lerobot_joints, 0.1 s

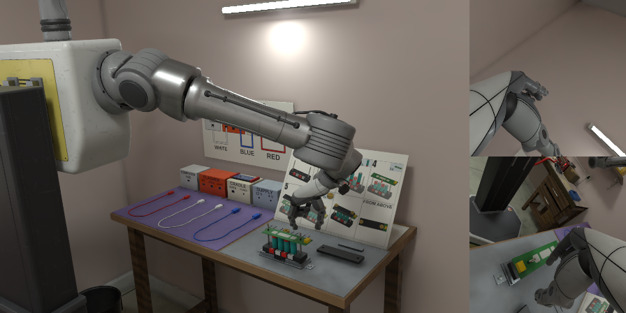R joints 26 67 -42 96 107 -69 -101, 502 -394 109, 16 6 -99, -40 92 -1, 30, tips 13 19 134, 16 83 136, 6 47 80, -11 43 71. L joints -4 47 2 141 -28 -38 145, 514 350 608, 81 -56 17, -47 -80 -36, 104, tips 9 10 133, 25 -112 135, 7 -113 135, -11 -113 131. Torso joints 889. Base. Camera -581 -920 662, 79 56 -27, 56 -82 -6
{"right_j1.pos": 25.6, "right_j2.pos": 67.2, "right_j3.pos": -42.2, "right_j4.pos": 95.7, "right_j5.pos": 107.3, "right_j6.pos": -68.6, "right_j7.pos": -100.7, "right_grip.pos": 29, "right_thumb_x.pos": 13.4, "right_thumb_y.pos": 19.0, "right_thumb_z.pos": 134.3, "right_index_x.pos": 15.9, "right_index_y.pos": 82.6, "right_index_z.pos": 135.8, "right_middle_x.pos": 6.4, "right_middle_y.pos": 47.1, "right_middle_z.pos": 79.9, "right_ring_x.pos": -10.6, "right_ring_y.pos": 43.5, "right_ring_z.pos": 71.0, "left_j1.pos": -4.1, "left_j2.pos": 46.6, "left_j3.pos": 2.0, "left_j4.pos": 141.2, "left_j5.pos": -27.9, "left_j6.pos": -37.6, "left_j7.pos": 145.5, "left_grip.pos": 100, "left_thumb_x.pos": 8.8, "left_thumb_y.pos": 9.9, "left_thumb_z.pos": 133.1, "left_index_x.pos": 24.9, "left_index_y.pos": -112.5, "left_index_z.pos": 134.8, "left_middle_x.pos": 6.5, "left_middle_y.pos": -112.5, "left_middle_z.pos": 135.3, "left_ring_x.pos": -11.4, "left_ring_y.pos": -113.2, "left_ring_z.pos": 131.3, "t1.pos": 889.4, "forward.pos": 0.0, "left.pos": 0.0, "turn_left.pos": 0.0}

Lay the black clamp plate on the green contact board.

{"right_j1.pos": 19.8, "right_j2.pos": 69.8, "right_j3.pos": -39.3, "right_j4.pos": 99.6, "right_j5.pos": 105.3, "right_j6.pos": -56.2, "right_j7.pos": -91.3, "right_grip.pos": 28, "right_thumb_x.pos": 13.0, "right_thumb_y.pos": 18.9, "right_thumb_z.pos": 134.3, "right_index_x.pos": 15.7, "right_index_y.pos": 82.4, "right_index_z.pos": 135.8, "right_middle_x.pos": 6.3, "right_middle_y.pos": 47.2, "right_middle_z.pos": 80.1, "right_ring_x.pos": -10.6, "right_ring_y.pos": 43.5, "right_ring_z.pos": 71.1, "left_j1.pos": -4.1, "left_j2.pos": 46.6, "left_j3.pos": 2.0, "left_j4.pos": 141.2, "left_j5.pos": -27.9, "left_j6.pos": -37.7, "left_j7.pos": 145.5, "left_grip.pos": 100, "left_thumb_x.pos": 8.8, "left_thumb_y.pos": 9.9, "left_thumb_z.pos": 133.1, "left_index_x.pos": 24.9, "left_index_y.pos": -112.5, "left_index_z.pos": 134.8, "left_middle_x.pos": 6.5, "left_middle_y.pos": -112.5, "left_middle_z.pos": 135.3, "left_ring_x.pos": -11.4, "left_ring_y.pos": -113.2, "left_ring_z.pos": 131.3, "t1.pos": 889.4, "forward.pos": 0.1, "left.pos": 0.2, "turn_left.pos": 0.0}
